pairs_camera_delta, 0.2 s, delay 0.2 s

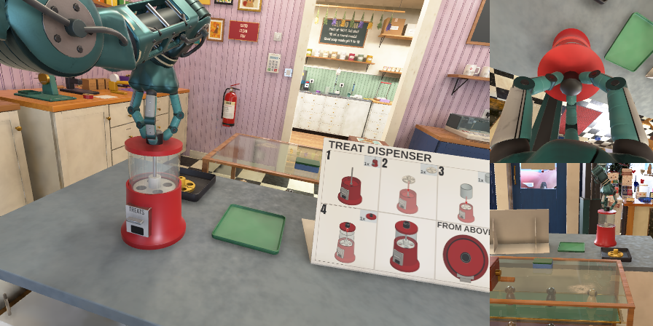R -195 -62 569, -12 93 34, 92 23 -31, 30, tips 0 -24 152, 20 11 151, -20 12 152. Base. Camera 410, 12 -93 -35

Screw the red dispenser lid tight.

position x=+0 y=-1 z=+0 rotation rx=-5.9 ry=+47.1 rz=+17.4 grip=-15 thumb thumb_x=+0 thumb_y=+11 thumb_z=-4 index index_x=-13 index_y=-8 index_z=-6 middle middle_x=+15 middle_y=-9 middle_z=-8 | base forward=+0 left=+0 turn_left=+0.0
